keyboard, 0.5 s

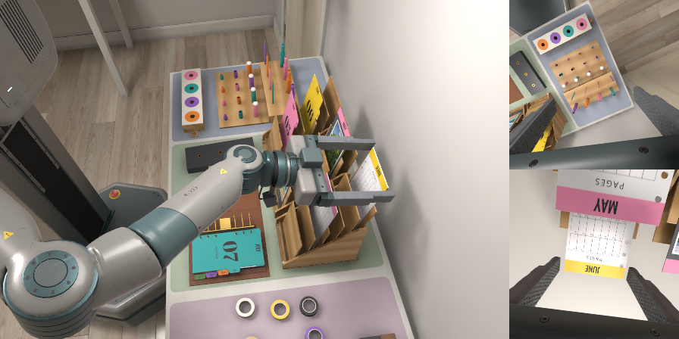R 203 617 421, 97 21 11, -11 0 99, 110. L -62 489 984, 0 100 0, 18 0 98, 128. Camera 909, -4 82 57, 100 5 0

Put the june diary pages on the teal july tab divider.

R> d5 r34 w1 x19
